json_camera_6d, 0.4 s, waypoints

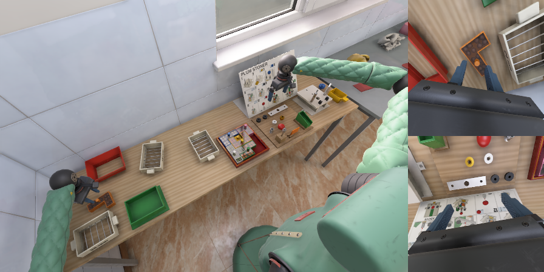R 437 -245 1104, 8 57 82, -84 48 -25, 110. L -535 293 900, 8 57 82, -17 82 -55, 42. Base. Camera 958, -8 -57 -82
{"right": {"position": [0.437, -0.245, 1.104], "rotation": [0.541, 0.666, -0.514, -0.837, 0.484, -0.255], "gripper": 0.110}, "left": {"position": [-0.535, 0.293, 0.900], "rotation": [0.982, 0.092, -0.163, -0.168, 0.819, -0.548], "gripper": 0.042}, "base": [0.000, 0.000, 0.000]}

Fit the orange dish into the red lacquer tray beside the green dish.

{"right": {"position": [0.438, -0.244, 1.105], "rotation": [0.541, 0.665, -0.515, -0.838, 0.483, -0.255], "gripper": 0.110}, "left": {"position": [-0.548, 0.306, 0.912], "rotation": [0.986, 0.081, -0.148, -0.151, 0.818, -0.555], "gripper": 0.042}, "base": [0.000, 0.000, 0.000]}
